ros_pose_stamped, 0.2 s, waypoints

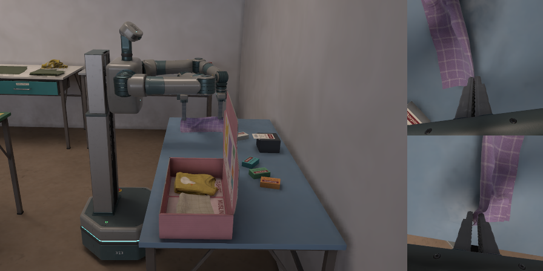R 388 57 64, 0 0 -100, 1 -100 0, 11. L 617 68 70, 0 0 -100, -2 100 0, 2. Base. Camera 405 -2135 752, 5 94 -34, 100 -4 3
right_pose: {position: {x: 0.3881, y: 0.0571, z: 0.0644}, orientation: {x: -1.000, y: -0.007, z: -0.002, w: 0.001}}
right_gripper: {position: 0.0113}
left_pose: {position: {x: 0.6165, y: 0.0682, z: 0.0703}, orientation: {x: 0.011, y: -1.000, z: -0.002, w: 0.002}}
left_gripper: {position: 0.0023}
base: {forward: 0.0000, left: 0.0000, turn_left: 0.000}

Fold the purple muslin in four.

right_pose: {position: {x: 0.3866, y: 0.0508, z: 0.0836}, orientation: {x: -1.000, y: -0.007, z: -0.001, w: 0.000}}
right_gripper: {position: 0.0063}
left_pose: {position: {x: 0.6178, y: 0.0614, z: 0.0913}, orientation: {x: 0.012, y: -1.000, z: -0.002, w: 0.002}}
left_gripper: {position: 0.0041}
base: {forward: 0.0000, left: -0.0002, turn_left: 0.000}
